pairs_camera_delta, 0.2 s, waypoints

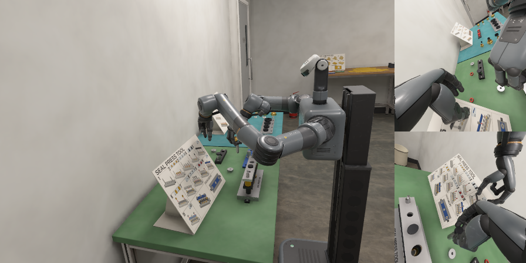R 207 55 1335, 10 94 33, -95 18 -24, 14, tips 17 31 123, 25 62 125, 6 61 124, -14 42 56. L 57 24 1313, 10 94 33, 19 31 -93, 37, tips 16 -20 123, 26 -73 124, 6 -73 125, -13 -40 67. Base. Camera 721, -10 -94 -33

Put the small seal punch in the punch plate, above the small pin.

R: position x=+14 y=+16 z=-50 rotation rx=-0.2 ry=-1.9 rz=-0.7 grip=-14 thumb thumb_x=+2 thumb_y=+18 thumb_z=-6 index index_x=-1 index_y=-11 index_z=-4 middle middle_x=+0 middle_y=-8 middle_z=-4 ring ring_x=+0 ring_y=+0 ring_z=+0 | L: position x=+0 y=-1 z=+0 rotation rx=+0.1 ry=+0.0 rz=+0.0 grip=-1 thumb thumb_x=+0 thumb_y=+1 thumb_z=+0 index index_x=+0 index_y=-1 index_z=+0 middle middle_x=+0 middle_y=+0 middle_z=+0 ring ring_x=+0 ring_y=+0 ring_z=+0 | base forward=+0 left=+0 turn_left=+0.0
